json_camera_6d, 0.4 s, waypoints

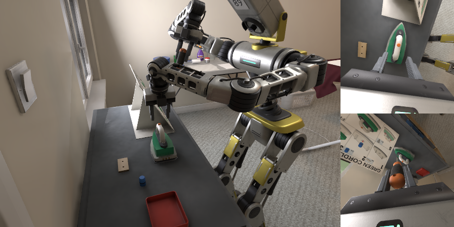R 49 -240 968, -28 94 19, 87 34 -36, 33. L -40 9 889, -1 79 62, 97 -15 20, 50. Base. Camera 574, -4 -90 -43
{"right": {"position": [0.049, -0.240, 0.968], "rotation": [0.404, -0.061, 0.913, 0.870, 0.335, -0.362], "gripper": 0.033}, "left": {"position": [-0.040, 0.009, 0.889], "rotation": [-0.247, -0.599, 0.762, 0.969, -0.145, 0.200], "gripper": 0.050}, "base": [0.000, 0.000, 0.000]}

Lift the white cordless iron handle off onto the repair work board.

{"right": {"position": [0.049, -0.241, 0.968], "rotation": [0.403, -0.060, 0.913, 0.870, 0.336, -0.362], "gripper": 0.000}, "left": {"position": [-0.040, 0.068, 0.935], "rotation": [-0.244, -0.598, 0.764, 0.970, -0.144, 0.198], "gripper": 0.050}, "base": [0.000, 0.000, 0.000]}
